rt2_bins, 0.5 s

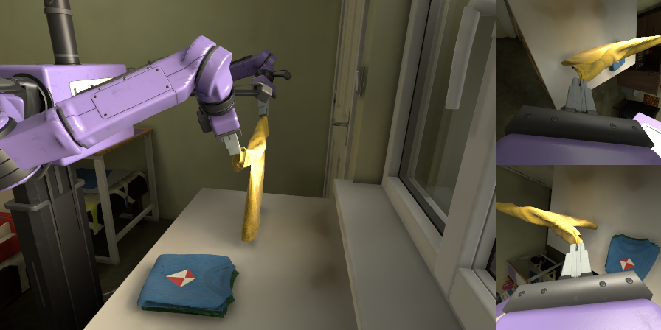R 568 -163 1074, 8 56 -82, 41 -77 -49, 2. L 568 279 1076, 8 -57 -82, -41 -77 49, 2. Base. Camera 723 -786 1258, -18 93 -33, 98 20 1

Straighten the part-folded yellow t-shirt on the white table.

0 156 125 165 136 115 118 255 155 131 164 120 115 138 240 128 128 128
